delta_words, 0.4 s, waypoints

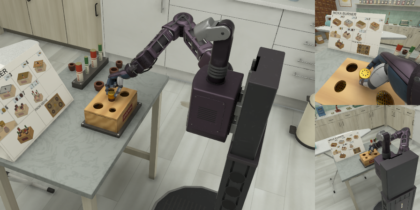R -155 872 1151, -26 81 -53, -91 -1 42, 16, tips 12 18 105, 12 55 106, 5 38 53, -8 36 47, -18 35 42. Base. Camera 996, 3 63 78, 100 -5 0

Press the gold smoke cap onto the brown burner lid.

R down 2 tipaway 0 close 14t500508498i501491498r500500500l500500500
